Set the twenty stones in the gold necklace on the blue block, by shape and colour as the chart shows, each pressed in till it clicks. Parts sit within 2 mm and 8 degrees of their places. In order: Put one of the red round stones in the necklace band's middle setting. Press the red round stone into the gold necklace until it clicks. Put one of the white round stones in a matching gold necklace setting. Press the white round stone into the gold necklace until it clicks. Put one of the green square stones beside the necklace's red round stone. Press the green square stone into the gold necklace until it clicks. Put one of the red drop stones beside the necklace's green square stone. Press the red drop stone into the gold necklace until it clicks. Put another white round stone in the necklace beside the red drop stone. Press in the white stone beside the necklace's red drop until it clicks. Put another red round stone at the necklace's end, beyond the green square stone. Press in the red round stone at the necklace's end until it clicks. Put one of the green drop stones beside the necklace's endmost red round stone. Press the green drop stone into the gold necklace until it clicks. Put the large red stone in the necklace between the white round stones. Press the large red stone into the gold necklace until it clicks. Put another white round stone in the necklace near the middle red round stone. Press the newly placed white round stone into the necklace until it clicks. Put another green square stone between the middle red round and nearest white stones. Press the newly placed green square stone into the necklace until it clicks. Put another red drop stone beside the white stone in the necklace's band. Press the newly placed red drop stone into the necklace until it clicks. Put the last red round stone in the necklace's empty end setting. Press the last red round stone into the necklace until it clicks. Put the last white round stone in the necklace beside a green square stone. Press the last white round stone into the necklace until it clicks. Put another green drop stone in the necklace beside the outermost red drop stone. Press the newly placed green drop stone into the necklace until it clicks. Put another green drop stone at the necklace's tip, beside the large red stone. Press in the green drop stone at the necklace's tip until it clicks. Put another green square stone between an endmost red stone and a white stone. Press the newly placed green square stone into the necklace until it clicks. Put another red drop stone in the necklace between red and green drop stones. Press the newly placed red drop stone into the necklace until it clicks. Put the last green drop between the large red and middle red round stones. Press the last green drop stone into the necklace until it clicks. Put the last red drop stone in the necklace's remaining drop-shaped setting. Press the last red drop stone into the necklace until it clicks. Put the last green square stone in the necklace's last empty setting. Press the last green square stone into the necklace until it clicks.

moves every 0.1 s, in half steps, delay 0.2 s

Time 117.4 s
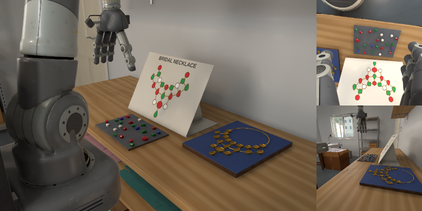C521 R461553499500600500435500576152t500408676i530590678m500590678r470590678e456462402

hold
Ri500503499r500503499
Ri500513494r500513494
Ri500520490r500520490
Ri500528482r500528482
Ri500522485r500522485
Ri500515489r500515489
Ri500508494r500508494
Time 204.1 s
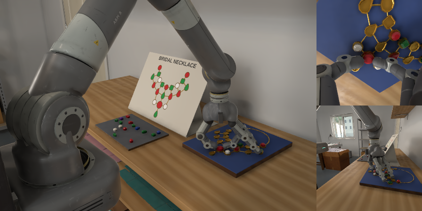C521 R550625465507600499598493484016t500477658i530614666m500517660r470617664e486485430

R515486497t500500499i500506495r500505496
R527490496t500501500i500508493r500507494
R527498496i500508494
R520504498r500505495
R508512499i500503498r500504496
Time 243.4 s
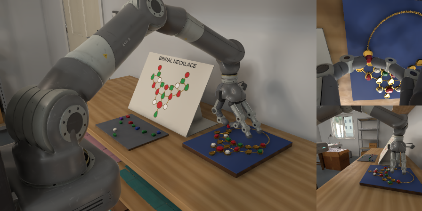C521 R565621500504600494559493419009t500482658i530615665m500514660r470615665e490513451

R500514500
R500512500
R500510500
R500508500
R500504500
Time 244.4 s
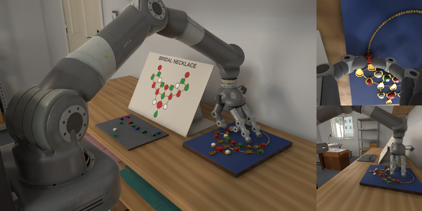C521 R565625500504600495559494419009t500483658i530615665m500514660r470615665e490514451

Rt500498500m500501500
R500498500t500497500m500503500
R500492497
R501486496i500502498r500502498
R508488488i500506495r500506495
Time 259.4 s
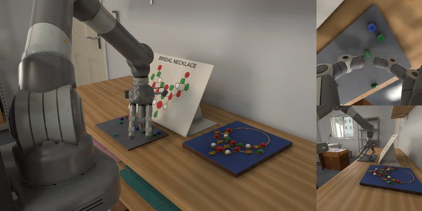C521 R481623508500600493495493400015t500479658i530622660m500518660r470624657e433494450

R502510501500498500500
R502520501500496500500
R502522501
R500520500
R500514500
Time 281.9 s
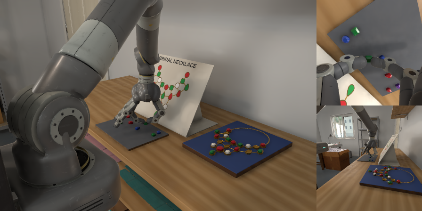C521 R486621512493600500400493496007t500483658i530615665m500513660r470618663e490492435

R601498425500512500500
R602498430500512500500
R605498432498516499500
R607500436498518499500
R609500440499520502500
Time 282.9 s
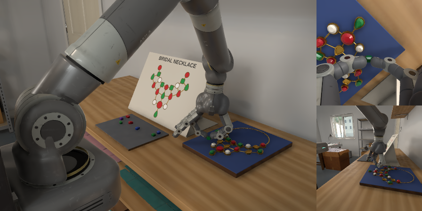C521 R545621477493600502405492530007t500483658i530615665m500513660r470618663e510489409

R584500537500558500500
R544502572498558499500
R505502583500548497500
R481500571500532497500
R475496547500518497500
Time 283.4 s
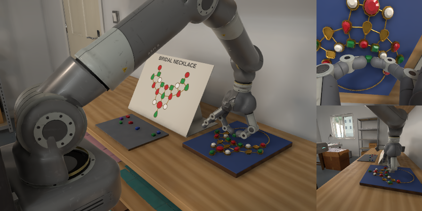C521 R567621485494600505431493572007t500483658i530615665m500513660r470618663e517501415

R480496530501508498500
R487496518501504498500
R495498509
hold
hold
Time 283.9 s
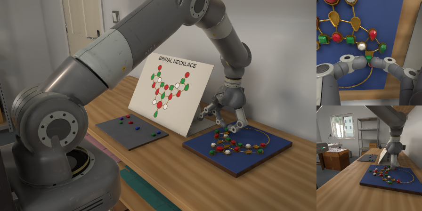C521 R562621495496600505441493581007t500483658i530615665m500513660r470618663e513503423

hold
R498506499
R499512502502500501500
R500514500
R500512500
R498510499
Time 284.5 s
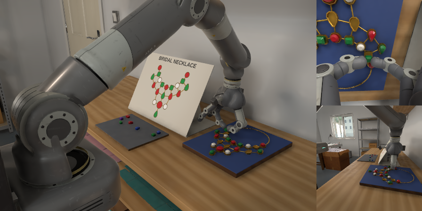C521 R562622495496600506441493581007t500483658i530615665m500513660r470618663e514504423

R500508500
hold
hold
R500500500
hold
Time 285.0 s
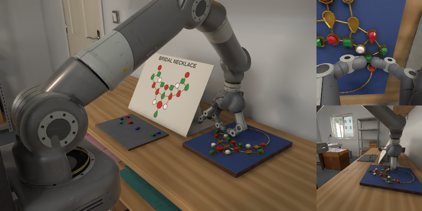C521 R562625495495600506441493581007t500483658i530615665m500513660r470618663e514505423

Rt500501500
R500502500m500499500
Rt500499500m500501500
Rt500497500m500502500
R500498500t500496500m500504500
R500492500m500504500
R497486503t500499500i500503498m500504500r500502499
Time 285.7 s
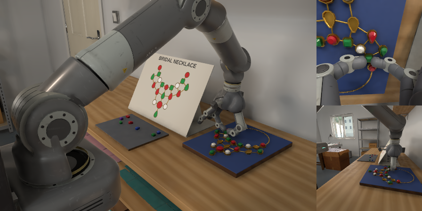C521 R562625495495600506441493581007t500483658i530615665m500513660r470618663e514505423

R492488512i500506495r500504497
R485492521i500508494r500505496
R486498520i500507494r500505496
R491504513
R496512505r500502498
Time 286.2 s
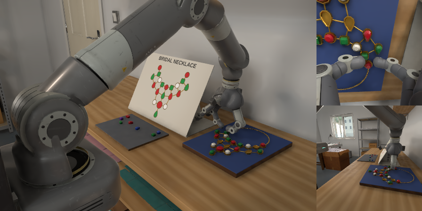C521 R560622498495600506441492581015t500480658i530619662m500518660r470621660e513504424

R498518499
R500522497i500501499
R498526499
Rt500497504
R499520502
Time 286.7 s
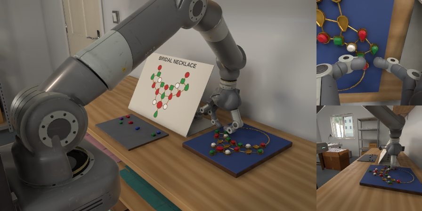C521 R559624499496600506441493581013t500482655i530624658m500518660r470624657e513505426

Rt500496506
Rt500495507
R499518502502500501500t500494508
R499514502
R499508502t500493508
R499502502500500503500
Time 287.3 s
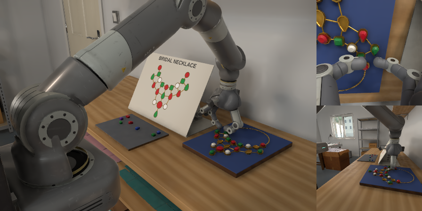C521 R559624499497600506442494581013t500482655i530625657m500518660r470624657e513505426

R500496497t500493507
R506492490t500494505
R514490478502498501500t500495503
R524494465t500497501
R529498454500494500500t500502497
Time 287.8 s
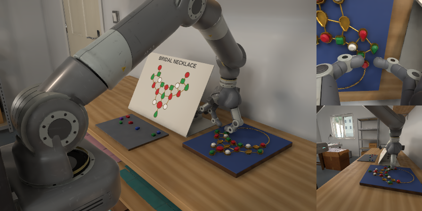C521 R559622499496600505442493581018t500477662i530625657m500518660r470624657e512504425

R532500435500488500500t500504496
R525498421500480500500t500504496
R490496416500462500500t500503497
R448496422499444502500
R409494459499438502500
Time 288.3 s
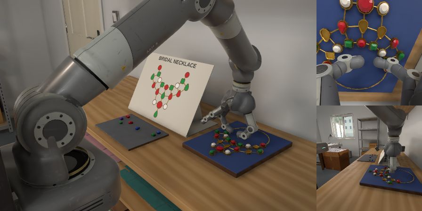C521 R566621481496600505431493572017t500478659i530625657m500518660r470624657e516500415

R387494500500440500500
R378496532499446502500
R378498548499452502500
R381498556499456502500
R387498561499460502500
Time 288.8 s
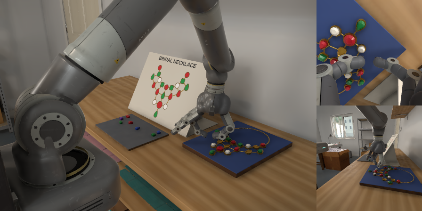C521 R539620478493600502403493525016t500479658i530625657m500518660r470624657e509488408

R390500567500462500500
R393502569500464500500
R396502572499466502500
R402502574500466500500
R401504579500466500500
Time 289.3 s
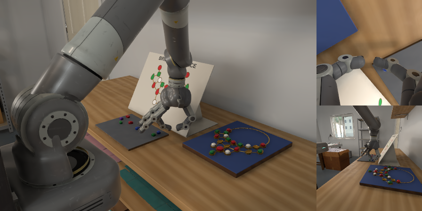C521 R508620495493600499401493488016t500479658i530625657m500518660r470624657e501488419

R402502584500466500500
R405502587502468501500
R408502590502468501500
R414504595500466500500
R420504597501466498500
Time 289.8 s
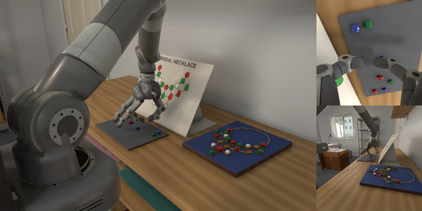C521 R482620518493600496410492457016t500479658i530625657m500518660r470624657e493496437

R432504595503466500500
R447502586502468501500
R467506566502476501500
R481512547503482500500
R493508523
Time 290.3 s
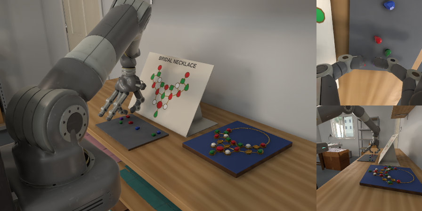C521 R463621543494600494428492431016t500479658i530625657m500518660r470624657e480513456

R499502507
hold
hold
R502508501500498500500
R503516500500496500500
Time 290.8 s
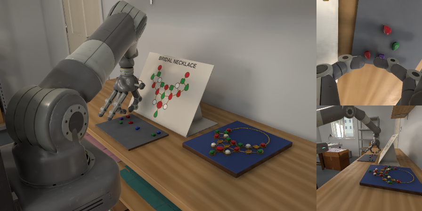C521 R461623548495600495432493427016t500479658i530625657m500518660r470624657e476519460

R503520500
R502518501
R500514500
R500508500
R500504500
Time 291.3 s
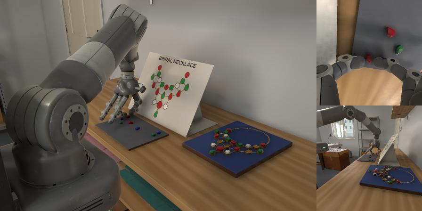C521 R462627548495600495433492426016t500479658i530625657m500518660r470624657e477521461

hold
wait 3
Rt500504500m500495500
hold
Rt500504500m500495500
Rt500504500m500495500
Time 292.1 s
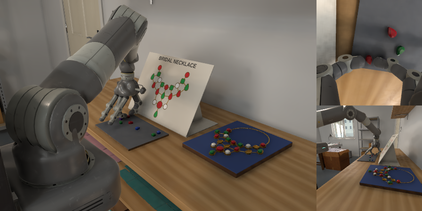C521 R462628548495600495433493426015t500480658i530625657m500518660r470624657e477522461

Rt500504500m500495500
Rt500499500m500499500
Rt500500499i500497503m500497498r500497502
Ri500494505r500495504
R500498500t500502499i500494505m500496498r500493506
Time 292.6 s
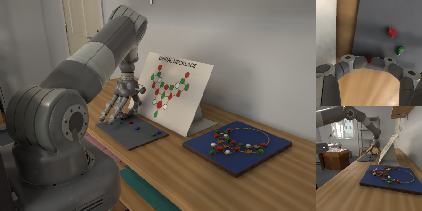C521 R462628548495600495433493426006t500484659i530625657m500513661r470624657e477522461

R500492500
R500484500t500503499i500496503r500495504
R500476500i500496503
R506474490500504500500
R515476473500512500500
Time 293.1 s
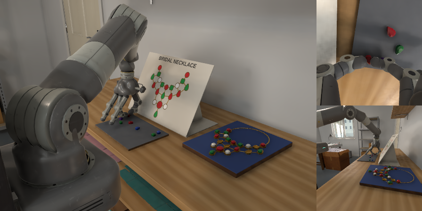C521 R462626548495600495433493426006t500483658i530618662m500512660r470617663e477521461

R529482451500524500500
R544490433500538500500i500499501r500499501
R563496417500548500500
R576500407499552502500
R585498404499554502500
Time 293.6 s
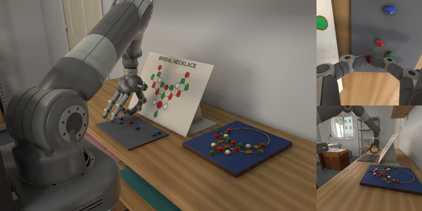C521 R468621539495600496421493439006t500483658i530615665m500512661r470615665e483509453

R589498405497554500500
R590498406497554500500
R591498409499552502500
R594496409499550502500
R592496408499550502500
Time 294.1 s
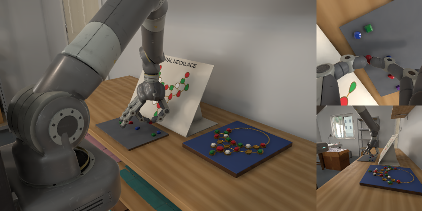C521 R491621513493600499401493486006t500483658i530614665m500512661r470614666e494493434

R591498409498550499500
R591500409498548499500
R592500410499548502500
R595498410499548502500
R599496418498548499500
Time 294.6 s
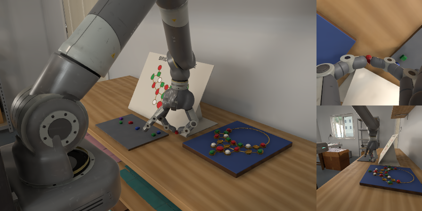C521 R516620488494600503406493534006t500483658i530614665m500512661r470614666e499484416

R604494428498548499500
R610496439498548499500
R618502451500548500500
R616504465500546500500
R607504473498542499500
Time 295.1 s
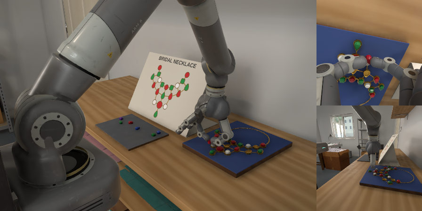C521 R544619467495600505432493573006t500483658i530614665m500512661r470614666e505483405

R587504485498532499500
R565504492498524499500
R538502496501514498500
R514500499
hold
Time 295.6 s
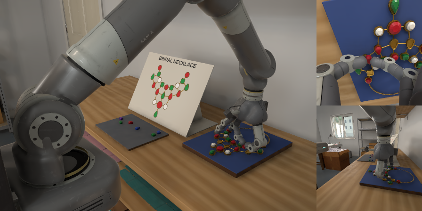C521 R571621460497600506462493592006t500483658i530614666m500512661r470614666e514492404

hold
hold
hold
R500506500500498500500
R500512500500496500500
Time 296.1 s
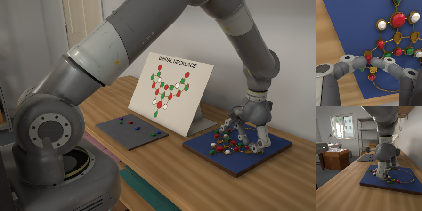C521 R573621460497600507463493593006t500483658i530614666m500512661r470614666e515492404

R500514500
R500512500
R500510500
R500508500
hold
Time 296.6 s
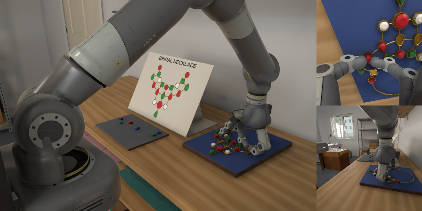C521 R573624460497600507462493592006t500483658i530614666m500512661r470614666e516493404

hold
R500500500
hold
Rt500502499m500498499
Rt500501500m500499500
R500502500t500499500m500501500
R500500500t500497500m500502500
R500498500t500496500m500504500
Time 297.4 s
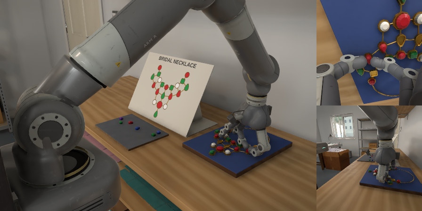C521 R573624460497600507462493592006t500483659i530614666m500512661r470614666e516494404

R500492500t500496500i500501499m500506500r500501499
R497488503t500498500i500506496r500506495
R495490515i500508494m500503499r500508494
R492492525t500500499i500508494r500508493
R493498523i500505495r500505495
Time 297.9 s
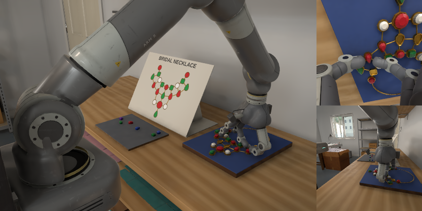C521 R572623460497600507462493592015t500479659i530615665m500518661r470615665e516493404

R495504515i500503497r500502498
R498512506i500503497r500505496
R500518500i500503497r500505496
R500522497t500500501m500499500r500505496
R500524500i500503497r500501499
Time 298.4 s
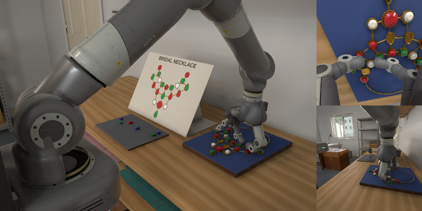C521 R571623465497600506462493592016t500480657i530621661m500519660r470621661e515494407

R499522502t500498504i500503497
Rt500497505i500503497
Rt500496506
Rt500496507i500503497
Rt500495508i500503497
R499512504t500495509i500503497
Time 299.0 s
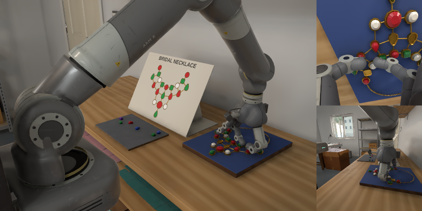C521 R571624464498600506462494592012t500482654i530618663m500518660r470624657e516495407

R499506504t500494509
R497500503t500493508
R496496502
R483494499502504501500t500494505i500506495
R461490496502510501500
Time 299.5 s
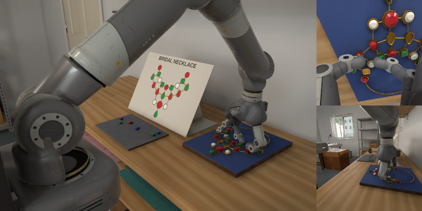C521 R571623465498600506462494592015t500480660i530615665m500518660r470624657e515494407

R432482497500518500500t500497501
R408474497500528500500t500502496i500505496
R388472499500536500500t500504495i500505496
R378474501500544500500i500505496
R373480507499552502500i500505496
